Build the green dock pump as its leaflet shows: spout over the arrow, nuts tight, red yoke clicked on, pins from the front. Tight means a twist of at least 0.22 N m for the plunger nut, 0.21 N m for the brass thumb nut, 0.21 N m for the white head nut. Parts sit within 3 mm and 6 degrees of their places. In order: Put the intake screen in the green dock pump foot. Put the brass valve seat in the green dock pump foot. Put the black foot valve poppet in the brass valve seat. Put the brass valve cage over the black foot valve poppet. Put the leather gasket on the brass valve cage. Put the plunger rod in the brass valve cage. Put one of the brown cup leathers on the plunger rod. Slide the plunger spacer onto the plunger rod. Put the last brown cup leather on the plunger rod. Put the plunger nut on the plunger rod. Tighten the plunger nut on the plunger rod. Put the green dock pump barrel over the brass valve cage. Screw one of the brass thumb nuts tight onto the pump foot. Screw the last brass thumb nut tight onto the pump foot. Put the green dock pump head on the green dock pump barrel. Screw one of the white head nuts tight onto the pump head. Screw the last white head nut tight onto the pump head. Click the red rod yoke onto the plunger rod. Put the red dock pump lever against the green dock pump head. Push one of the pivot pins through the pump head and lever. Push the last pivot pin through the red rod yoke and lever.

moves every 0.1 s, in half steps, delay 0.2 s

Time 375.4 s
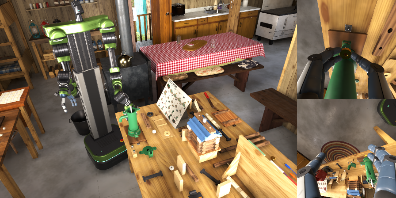C533 R341703558517596476516521596106t500438645i512561646m488561646e317719640 L442769599501599486595503530021t500519645i512479647m488482646e407711686

L501514502
L499514503
L499514503t500498499i500502499
L499510503m500500499
Lt500499499i500501500m500499500
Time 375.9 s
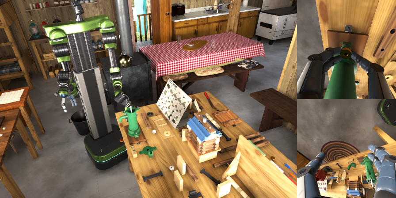C533 R341703558517596476516521596106t500438645i512561646m488561646e317719640 L442772599500599487595504531022t500519646i512479647m488482646e407711686

Lm500499500
Lt500495498i500504499m500503499
Lt500493498i500506498m500505499
Lt500493498i500507498m500505499
Lt500492498i500507498m500505499
L500500504499500498500t500496499i500503499m500502499
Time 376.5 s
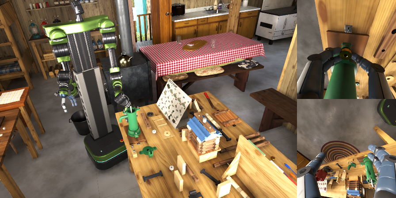C533 R341703558517596477516521596106t500438645i512561646m488561646e317719640 L442773599500599486595504531021t500518645i512480646m488483646e407711685

L498502505500500494500t500501500i500499500m500499500
L485502510499500492500t500502500i500498500m500498500
L466502517t500503500i500497500m500497500
L460500513i500498500
L471498496i500500501
L491498476t500495499i500501500
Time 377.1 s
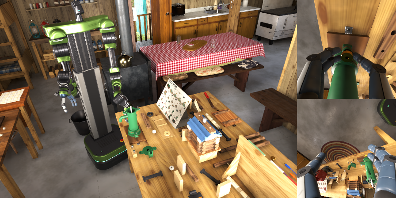C533 R341703558517596477516521596106t500438645i512561646m488561646e317719640 L440774600504599486595500531030t500525646i512477646m488480646e406712687

L507496461500500500500t500491498
L520496461t500489497
L532496477t500487497
L539496496t500487497
L544496514t500490497
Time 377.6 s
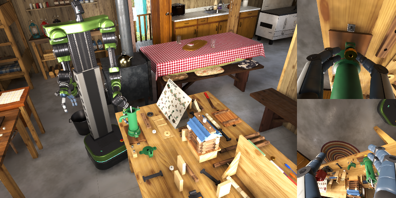C533 R342703558517596476516521596106t500438645i512561646m488561646e317719640 L440774596504599487595500531032t500527646i512478646m488479646e406709684

L536496523t500498499
L521498533t500504501m500499500
L505498541t500506502
L490500548t500505502i500512498
L479498540t500503501i500514497
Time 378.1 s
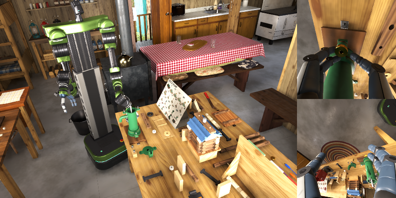C533 R341703558517596476516521596106t500438645i512561646m488561646e317719640 L446774598504599486595500531029t500519644i512467648m488479646e408710684

L466500528i500515497m500506499
L459500509i500511497m500510498
L457500495i500502500m500511498
L466498483i500496501m500509498
L481498473m500501500
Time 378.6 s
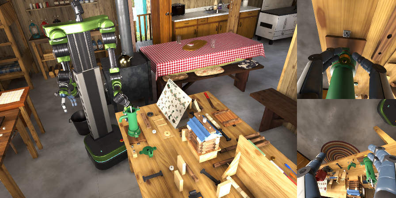C533 R341703558517596476516521596106t500438645i512561646m488561646e317719640 L441774603504599486595500531026t500523645i512483645m488476646e406713690

L499498462i500496501m500498501
L510498453m500496501
L521498460
L533498479t500490498i500499500
L540498500t500490498
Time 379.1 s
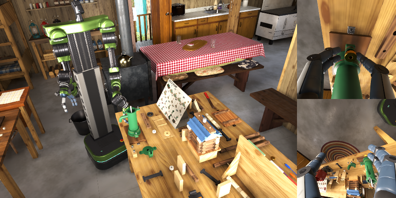C533 R342703558517596476516521596106t500438645i512561646m488561646e317719640 L440774598505599487595500531035t500531647i512478646m488479646e405710685

L544498516t500492498
L537496525t500499500
L521498533t500503501
L505500543i500507499
L490500548i500512498
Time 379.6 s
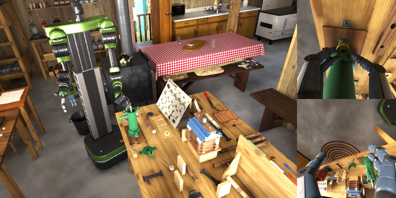C533 R341703557517596476516521596106t500438645i512561646m488561646e317719640 L446774597504599486595500531030t500520645i512469648m488478646e408709683

L479500540i500515497
L466502528i500516497
L459500511i500512497m500510498
L456500495i500502500m500510498
L464498484i500496501m500508498
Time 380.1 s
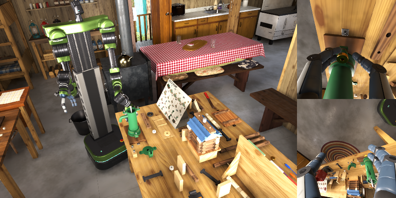C533 R341703558517596477516521596106t500438645i512561646m488561646e317719640 L442774603504599486595500531030t500523645i512481646m488472647e406713690

L481498471i500494501m500501500
L499498464m500498501
L510498453
L522500462t500492498
L533500479t500490498m500499500
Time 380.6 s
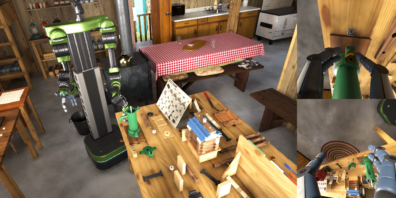C533 R342703558517596476516521596106t500438645i512561646m488561646e317719640 L439774600505599487595499531036t500531647i512478646m488479646e405712687

L540498500t500490498
L544496516t500493499
L537496525t500499500
L521498533t500503501i500501500
L505500543i500507499
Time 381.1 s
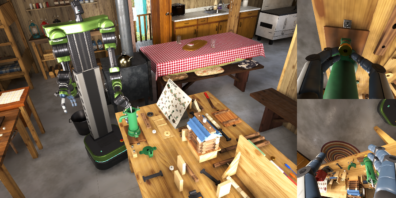C533 R341703557517596477516521596106t500438645i512561646m488561646e317719640 L445774596504599486595500531028t500520645i512473647m488477647e408709682

L490502548i500513498
L479502540i500516498
L466502528i500516497
L459502511i500512497m500509498
L456500495i500502499m500510498
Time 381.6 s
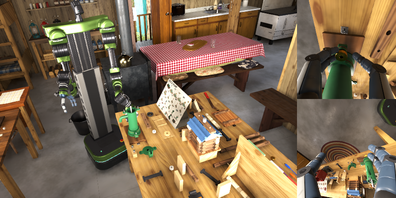C533 R341703557517596477516521596106t500438645i512561646m488561646e317719640 L444773602504599486595500531034t500523646i512476647m488470648e407712689

L464500484i500496501m500508498
L481498471i500494502m500501500
L499498464
L511498455t500496499m500497501
L522498462t500492498i500499500
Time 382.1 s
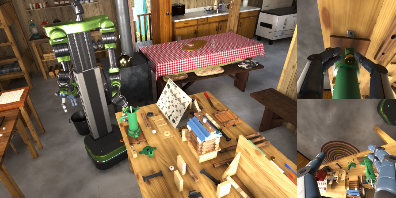C533 R342703558517596476516521596106t500438645i512561646m488561646e317719640 L438774601505599487595500531033t500529647i512479647m488479646e405712688

L533498479t500490498
L540498500t500490498
L544498516t500493498
L537498525t500500499
L521498533t500503501
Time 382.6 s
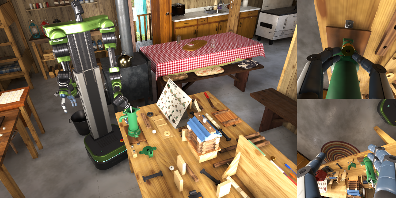C533 R341703557517596477516521596106t500438645i512561646m488561646e317719640 L443774595504599487595500531027t500521645i512477647m488477647e407709682

L505500543
L490502548i500512497
L479502540i500515497
L466502528i500516497m500506499
L459502509i500512497m500510498
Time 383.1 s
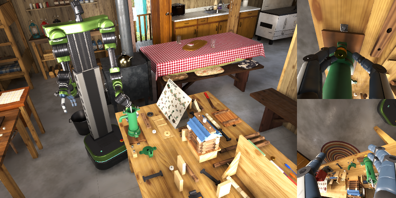C533 R341703557517596477516521596106t500438645i512561646m488561646e317719640 L445773600504599486595501531037t500524646i512470648m488470648e408711687

L456500495i500502500m500510498
L464498484i500496501m500508498
L481498473m500501500
L499498464i500496501m500498501
L511498455t500496499m500497501
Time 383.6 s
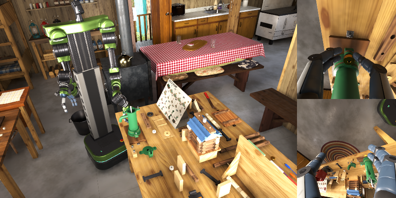C533 R342703558517596476516521596106t500438645i512561646m488561646e317719640 L438774602505599487595500531030t500526646i512480646m488480646e405713689

L521498460t500493498
L533498479t500490498
L540498500t500490498
L544498516t500493499
L537498525t500500501
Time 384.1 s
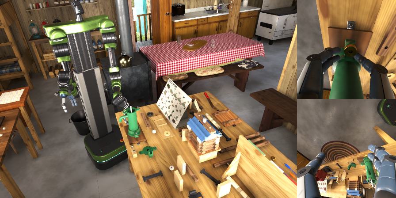C533 R341703557517596477516521596106t500438645i512561646m488561646e317719640 L442774595504599487595500531028t500523645i512478647m488477647e407708682

L521498533t500503501
L505500543
L490502548i500512498
L487502545i500515497
Li500516497m500505499
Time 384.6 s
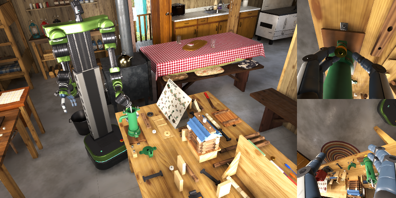C533 R341703557517596477516521596106t500438645i512561646m488561646e317719640 L446773599504599486595501531036t500523646i512466648m488475647e408710685

L496502525i500512497m500510498
Li500503500m500513498
Li500496501m500515497
Lm500517497
Li500496501m500518496
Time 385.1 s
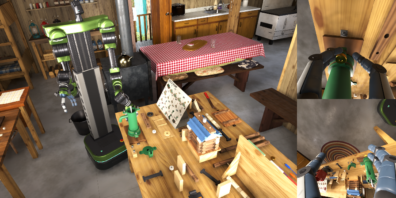C533 R341703558517596476516521596106t500438645i512561646m488561646e317719640 L444773604504599486595501531032t500524646i512482646m488468648e406714691

L497502503m500520496
L483502500m500521495
L472502493i500499500m500521495
L464502490m500519494
L470500483502500499500m500515495
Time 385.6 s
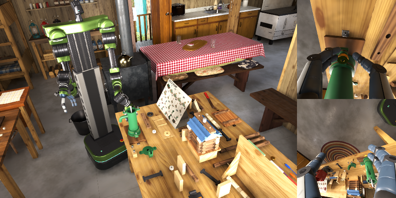C533 R341703558517596477516521596106t500438645i512561646m488561646e317719640 L441774603504599486595500530029t500524646i512478647m488477647e406713690

L482498475m500510496
L500498466m500503499
L512498457m500499500
L526498460t500495499m500497502
L535498479t500492498m500493503
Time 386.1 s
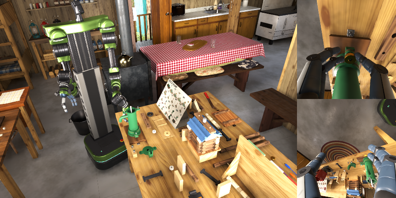C533 R342703558517596476516521596106t500438645i512561646m488561646e317719640 L439774600505599488595499531030t500529647i512477647m488489643e405712687

L542498499t500492498m500490503
L544498516t500496499m500491502
L534496523t500501500
L521496535
L505500543i500510498
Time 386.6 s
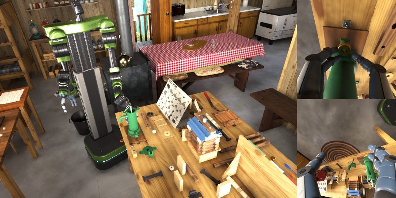C533 R341703557517596477516521596106t500438645i512561646m488561646e317719640 L445774596504599487595500530030t500522645i512471648m488479646e408709682

L492502548i500515497
L479500542i500518496
L466502530i500519496
L460500513i500516496m500510498
L456500495i500505499m500511498
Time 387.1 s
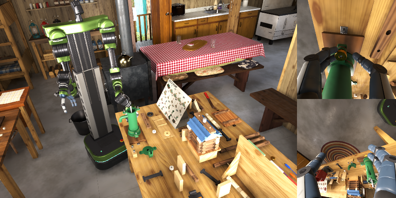C533 R341703557517596477516521596106t500438645i512561646m488561646e317719640 L444774602504599486595500531035t500524645i512475647m488469648e407712688

L464500484i500496501m500509498
L481500471i500493502m500503499
L499500464m500499501
L512498457t500498500m500497501
L523498464t500494500
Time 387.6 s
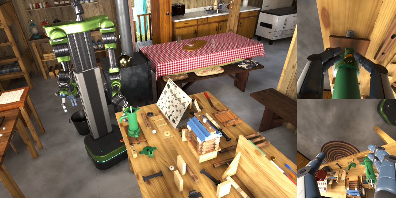C533 R342703558517596476516521596106t500438645i512561646m488561646e317719640 L439774601505599487595499531031t500528646i512479646m488480645e405712688

L534500481t500492499
L542498499t500492499
L546498515t500496499
L536496523t500501500
L521498535
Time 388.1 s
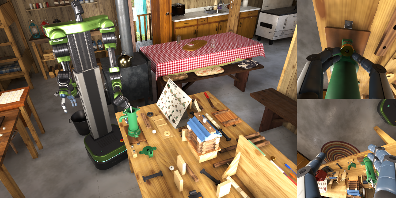C533 R341703557517596477516521596106t500438645i512561646m488561646e317719640 L444774596504599487595500530029t500522645i512476647m488477646e407708682

L505500543i500510498
L493500550i500515498
L479500542i500518497
L466502530i500519496m500505499
L459502511i500516496m500510498
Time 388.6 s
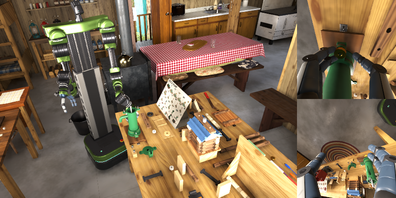C533 R341703557517596477516521596106t500438645i512561646m488561646e317719640 L445774600504599486595500531038t500524645i512468648m488470648e408711687

L456500497i500504499m500512498
L464498484i500496501m500509498
L481498473i500493502m500502500
L499498464m500498500
L512498457
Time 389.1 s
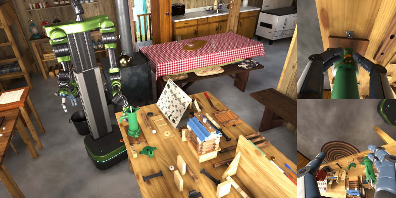C533 R342703558517596476516521596106t500438645i512561646m488561646e317719641 L439774602505599487595500531028t500525646i512482645m488480646e405713689

L522498462t500494499
L534498481t500492498i500499500
L542498499t500491498
L546498515t500496499
L537498525t500501500
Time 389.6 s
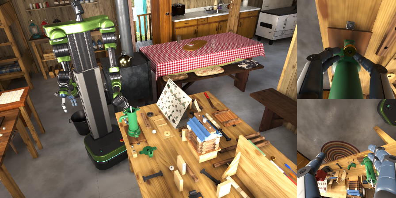C533 R341703557517596477516521596106t500438645i512561646m488561646e317719640 L443774596504599487595500530029t500523645i512477647m488477646e407708682

L521498535t500502501
L505500543i500509499
L491502550i500514497
L479500542i500518497
L466502530i500519496
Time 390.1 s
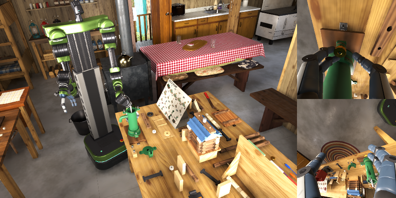C533 R341703557517596477516521596106t500438645i512561646m488561646e317719640 L446774599504599486595500530037t500524646i512465649m488475647e408710685

L457502516i500517496m500509499
L456500502i500508498m500511499
L464498484i500497501m500508499
L481500471i500493502m500502500
L499500462i500493502m500498500
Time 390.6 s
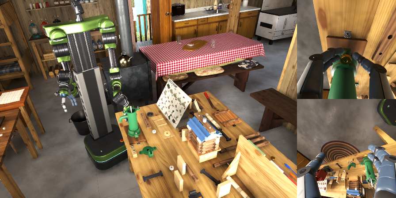C533 R342703558517596476516521596106t500438645i512561646m488561646e317719641 L440774603504599487595500531026t500524646i512485644m488478647e405713690

L513498455
L525496459
L536498476t500492498
L542498499t500492498
L544498516t500497499
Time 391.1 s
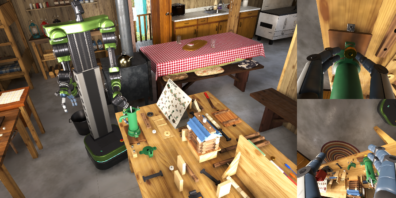C533 R342703558517596476516521596106t500438645i512561646m488561646e317719640 L441774596504599487595500531033t500528646i512478647m488477647e406709683

L535496525t500501500
L521498535
L505500543i500509498
L491502550i500514497
L479500542i500518497
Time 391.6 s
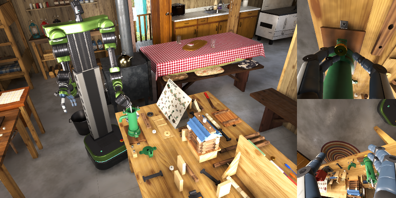C533 R341703558517596477516521596106t500438645i512561646m488561646e317719640 L446774599504599486595500530036t500524645i512465649m488477647e408710685

L464502535i500520495
L467500514i500519495m500506498
L486500492i500510497m500510498
L502500476500480500500i500497501m500508498
L506500476500442500500i500493503
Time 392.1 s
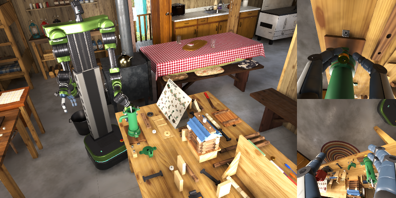C533 R341703558517596476516521596106t500438645i512561646m488561646e317719641 L442774603504599487595500531028t500524645i512484644m488474647e406713690

L504500488502426499500i500492503
L501498497501440497500m500505499
Li500498500m500501500
Lm500498501
Lm500497501
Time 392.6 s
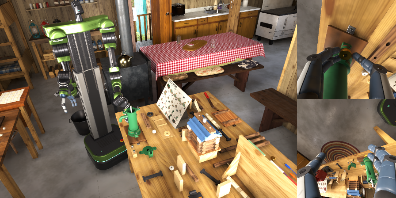C533 R341703557517596477516521597106t500438645i512561646m488561646e317719640 L443774599509599489581499559029t500524645i512477647m488480646e407707680

Li500501500
Li500501500
Lt500496500i500505500m500505500
Li500505500
Lt500496500i500505500m500505500
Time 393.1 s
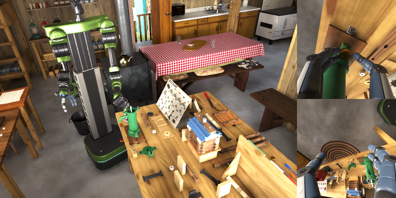C533 R341703558517596476516521596106t500438645i512561646m488561646e317719640 L442774600510599490579499562030t500524645i512477647m488477647e407706679

Lt500496501i500499500m500500499
Lt500495498i500505498m500505498
Lt500485494i500513495m500513495
Lt500478489i500521492m500521493
Lm500520493
Lt500479490
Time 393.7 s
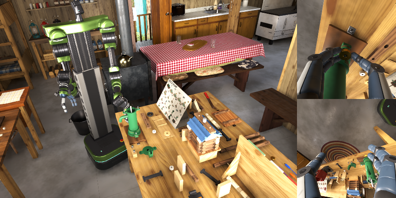C533 R341703558517596477516521596106t500438645i512561646m488561646e317719640 L442774599509599490579499561020t500518644i512480646m488481646e407706679

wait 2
L501498504500516500500
L501498504500532500500t500480491
L501498504500546500500
L501498504500550500500
L502498506500554500500t500481491m500516494
L502498506500554500500
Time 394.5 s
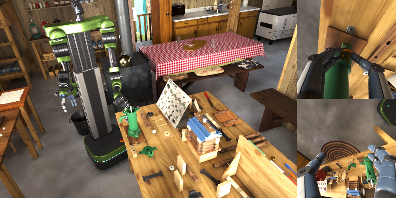C533 R341703557517596477516521596106t500438645i512561646m488561646e317719640 L442774599508599488586499551019t500518644i512480646m488483646e407708681

L503498507500556500500t500482492m500513495
L501498508500554500500
L501498508500544500500t500483493
L501498508500534500500
L501498508500526500500
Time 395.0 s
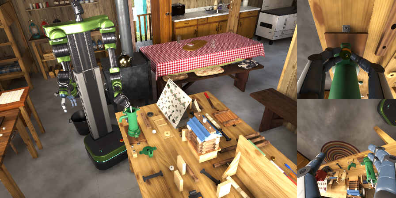C533 R341703557517596477516521596106t500438645i512561646m488561646e317719640 L442774599503599486598500519018t500517644i512479647m488485646e406712688

L503498507499522498500
L503498507499522498500
L503498507502520499500
L503498507502520499500
L503498507500520500500
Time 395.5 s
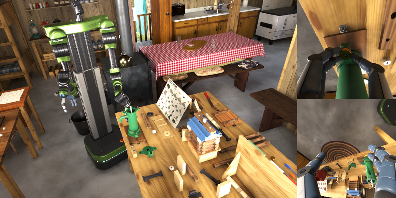C533 R341703557517596477516521596106t500438645i512561646m488561646e317719641 L442774599500599486600500501018t500517644i512479647m488485646e406714691

L501498508500520500500
L501498508500520500500t500484493m500511495
L503498507500520500500
L503498507500522500500
L503498507500522500500
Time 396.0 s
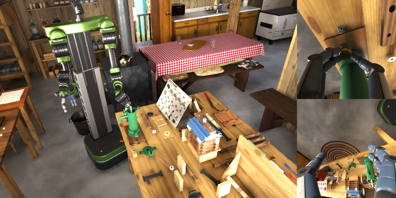C533 R341703557517596477516521596106t500438645i512561646m488561646e317719641 L442774598498599486599500488018t500517644i512479647m488485646e406715693

L503498507499520498500
L503498509499520498500
L503498509500520500500
L503498509502520499500
L503498507502520499500
